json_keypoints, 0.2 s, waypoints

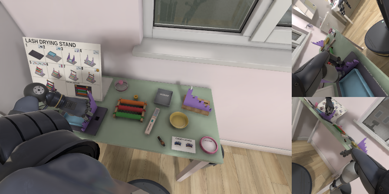R 149 -103 -10, 22 26 -94, 60 72 34, 96, tips 15 -13 123, 24 106 124, 6 106 125, -10 40 66, -21 40 59. L 236 449 51, 27 3 -96, -30 95 -5, 1, tips 13 -36 124, 29 -53 125, 6 -53 125, -10 -43 56, -22 -42 51. Base. Head 33 51. Camera 112 38 611, 52 34 -78, 54 -84 0
{"right": {"points": [123.0, -134.5, 102.9, 113.8, -144.6, -29.7, 183.9, -61.1, 9.8], "thumb": [14.5, -12.7, 122.8], "index": [24.0, 105.9, 124.2], "middle": [6.3, 106.4, 125.0], "ring": [-10.2, 40.2, 65.7], "little": [-21.2, 39.5, 59.3]}, "left": {"points": [202.7, 444.8, 166.6, 232.3, 459.2, 50.7, 238.7, 438.8, 51.8], "thumb": [13.3, -36.5, 123.8], "index": [29.2, -53.0, 125.1], "middle": [5.7, -52.7, 124.8], "ring": [-10.0, -42.9, 55.8], "little": [-22.0, -42.1, 50.6]}, "base": [0.0, 0.0, 0.000], "head": [0.575, 0.898]}

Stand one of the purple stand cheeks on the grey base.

{"right": {"points": [123.3, -133.1, 102.9, 113.6, -143.4, -29.6, 183.9, -59.8, 9.5], "thumb": [14.5, -12.1, 123.0], "index": [24.0, 105.9, 124.5], "middle": [6.3, 105.7, 125.0], "ring": [-10.3, 40.8, 64.9], "little": [-21.1, 39.7, 58.9]}, "left": {"points": [203.9, 446.6, 166.3, 231.6, 460.3, 49.9, 237.5, 441.2, 50.8], "thumb": [19.5, -72.7, 105.1], "index": [20.1, -37.0, 117.8], "middle": [4.7, -34.2, 114.3], "ring": [-10.1, -43.1, 55.7], "little": [-21.6, -42.1, 50.5]}, "head": [0.572, 0.899]}
